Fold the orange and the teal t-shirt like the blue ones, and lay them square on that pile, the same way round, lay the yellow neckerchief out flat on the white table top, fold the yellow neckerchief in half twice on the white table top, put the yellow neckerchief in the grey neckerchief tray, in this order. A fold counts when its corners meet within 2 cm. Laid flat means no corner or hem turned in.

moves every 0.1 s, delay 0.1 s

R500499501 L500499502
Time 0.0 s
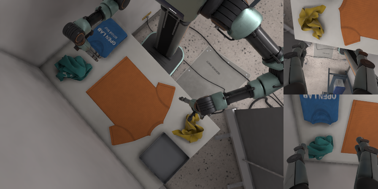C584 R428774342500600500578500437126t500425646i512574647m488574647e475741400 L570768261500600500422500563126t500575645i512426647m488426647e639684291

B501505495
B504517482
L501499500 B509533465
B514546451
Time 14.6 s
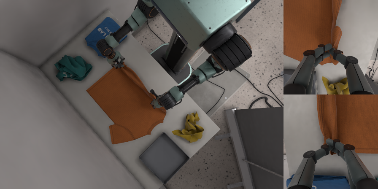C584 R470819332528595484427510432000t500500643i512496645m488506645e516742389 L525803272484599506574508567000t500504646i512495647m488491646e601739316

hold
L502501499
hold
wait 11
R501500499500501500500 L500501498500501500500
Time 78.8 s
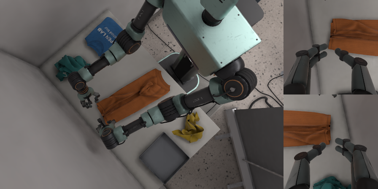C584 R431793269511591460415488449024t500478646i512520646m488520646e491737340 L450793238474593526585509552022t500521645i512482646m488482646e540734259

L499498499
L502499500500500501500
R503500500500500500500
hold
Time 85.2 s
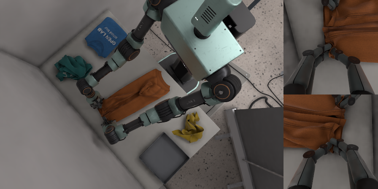C584 R435827268518591462426487434000t500495646i512506648m488510648e489763339 L449827240475593527589511544000t500508646i512494647m488493647e537760257

Rt500501499 Lt500498499i500504499m500505499
Rt500501499m500491498 Lt500486494i500511495m500511495
Rm500491498 L505504502t500476486i500519490m500520490
Rt500508497i500494497m500492497 Lt500469480i500525486m500526486
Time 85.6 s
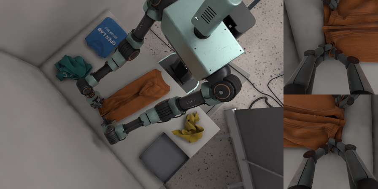C584 R435826268518591462426487434000t500495646i512502648m488509648e489763339 L449827240475593527589511544000t500506646i512496648m488494647e537760257

Rt500519490i500485492m500484492 Li500524486m500525486
Rt500527482i500478487m500476487 Lt500473482m500523487
Rt500528481i500477486m500475486
Rt500526482
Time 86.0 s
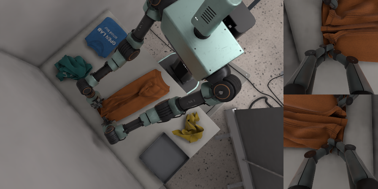C584 R435827268518591462426487434000t500499644i512500646m488506647e489763339 L449827240475593527589511544000t500502644i512499646m488497646e537760257

hold
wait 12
R504501503501501499500 L505499501
R504497503501502498500 L505495501501499499500
R504489503500504498500 L505487501502498499500
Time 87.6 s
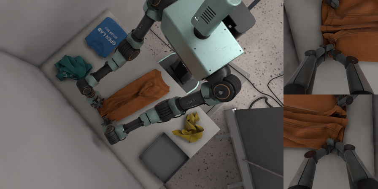C584 R435827268519591462426488434000t500500644i512498645m488506647e489764339 L449827240475593528589510544000t500502644i512499646m488497646e538760257

R504479504500506497500t500523485i500482490m500478489 L506478501502498499500t500479487i500517490m500518490
R507469506500509496500t500517490i500487493m500483492 L510469502502497499500t500485491i500513493m500513493
R510464508500511495500t500512493i500491495m500487494 L513464503503496499500t500489494i500510495m500510495
R514464510499510495500 L517464505504496500500t500487493m500512495
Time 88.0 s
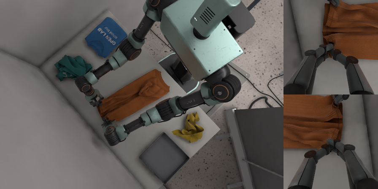C584 R436817270519590460419492443000t500500644i512498646m488506647e491766341 L451817240476593529587508548000t500503644i512498646m488497646e539762258

R516465512498508496500t500515491i500488493m500485492 L520465506504497501500t500484491i500513493m500514493
R519468514494505498500t500518489i500485491m500483491 L523469507505498504500t500482489i500516491m500516492
R522470516490502499500t500520487i500483490m500481490 L526470509505499508500t500479487i500518489m500518490
R525473516488501499500t500523485i500481489m500479489 L529473511505499509500t500476485i500521488m500520489
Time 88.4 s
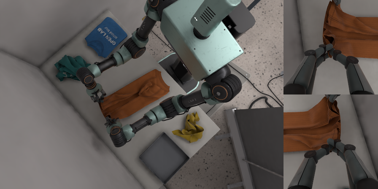C584 R443803275518586453413492452000t500500644i512499646m488506647e497772345 L459803243471590534585508552000t500503644i512497647m488497646e545768261

R527475516488501499500t500525483i500480488m500477487 L531475513505499509500t500474483i500523487m500522488
R529478517489501500500 L532478515504499509500
R530481517491500500500 L532481516503500508500
R532483517492500501500 L533483516503500507500i500523486
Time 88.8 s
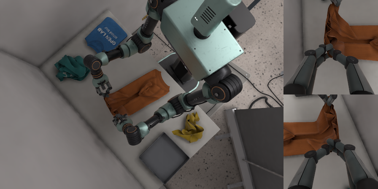C584 R453792282517577439412485456000t500500644i512498645m488506647e506779355 L471792249459583537582517554000t500502644i512497647m488498646e557776265

R533484518493501501500 L534485516502499506500
R534487518493501501500 L535487517502499505500
R535489519494500501500 L536489518502499505500
R535492519494500501500 L537491519501499506500
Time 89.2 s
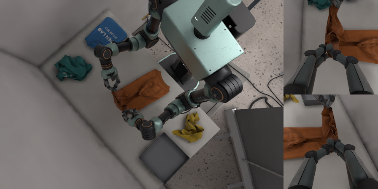C584 R466786290515571431411479459000t500501644i512498645m488506647e516784364 L484786256451578539580522555000t500502644i512497647m488498646e569782271

R535494518493500501500 L537494518501499506500
R534497518492500500500 L535497516502500506500t500477485i500521488m500519489
R530499516490500499500t500519487i500485491m500481490 L532499514503500505500t500481488i500518490m500516491
R525502513488499496500t500514492i500489494m500485493 L527501511504500505500t500486492i500514493m500511494
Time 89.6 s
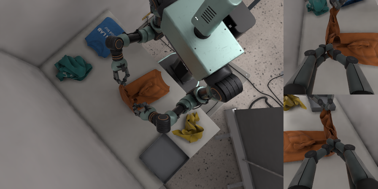C584 R479783298514563424411474462000t500501644i512498645m488506647e529786376 L498783264445573540577528557000t500502644i512497647m488498646e585786277

R521503511486498494500t500511493i500491495m500487494 L523502508505500505500t500489494i500511494m500509495
R518504510485498493500t500514492i500489494m500485493 L520503506505501505500
R518505510484498493500t500512493i500490495m500487494 L521504506505501504500
R519506510484498494500 L522505507505501505500
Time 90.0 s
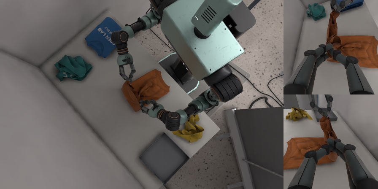C584 R486784303520546413410474465000t500500644i512499646m488506647e533783400 L506783269440567544576529558000t500502644i512496647m488497646e603786274

R518506509485499495500t500515492i500488494m500485493 L521504506505500505500
R512504506491499496500t500510495i500491496m500489495 L514503503504500503500
R505502501496500498500i500491495
Rt500510494
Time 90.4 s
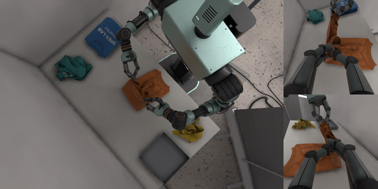C584 R492785307524530408409475468000t500500644i512499646m488506647e537777414 L512784272437561548575529560000t500502644i512496647m488497646e619782269

L502501498
hold
hold
R504500499
